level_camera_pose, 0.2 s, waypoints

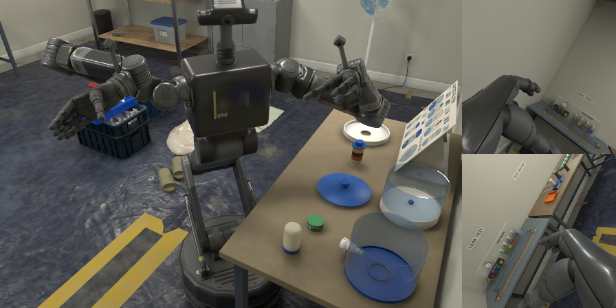R -360 409 739, 3 16 -99, -98 22 1, 96, tips 15 -12 123, 21 106 124, 4 106 125, -13 107 122, -28 104 102. L 211 399 822, -83 18 -52, -43 38 82, 96, tips 15 11 124, 24 -101 125, 6 -104 125, -10 -41 66, -22 -39 60. Base. Camera 940, -2 56 83, 100 3 0
R410602435503516401402522501096t500500500i500500500m500500500r500500500l500500500 L553600456417518448457538582096t500500500i500500500m500500500r500500500l500500500 B500500500

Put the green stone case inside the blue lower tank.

L556630461422547458483548586060t500480502i499514501m500515500r500500499l501500499
